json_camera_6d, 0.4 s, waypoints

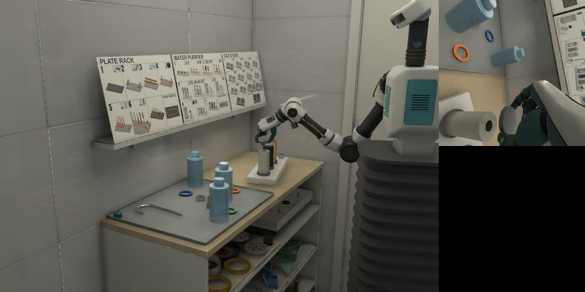R 207 -25 1992, -13 73 67, -98 1 -21, 27, tips 16 18 124, 14 75 125, 6 45 63, -10 43 56, -22 42 51. Base. Camera 654, 0 -97 -24
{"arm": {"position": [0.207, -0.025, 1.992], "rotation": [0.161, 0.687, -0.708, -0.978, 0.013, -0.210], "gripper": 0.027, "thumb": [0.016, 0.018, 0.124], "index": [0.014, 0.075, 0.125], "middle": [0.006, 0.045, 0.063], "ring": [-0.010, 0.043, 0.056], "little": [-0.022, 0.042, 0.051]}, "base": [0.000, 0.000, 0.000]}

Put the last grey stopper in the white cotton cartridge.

{"arm": {"position": [0.215, -0.019, 2.004], "rotation": [0.211, 0.686, -0.696, -0.970, 0.061, -0.234], "gripper": 0.012, "thumb": [0.016, 0.029, 0.122], "index": [0.016, 0.064, 0.123], "middle": [0.006, 0.045, 0.063], "ring": [-0.010, 0.043, 0.056], "little": [-0.022, 0.042, 0.051]}, "base": [0.000, 0.000, 0.000]}
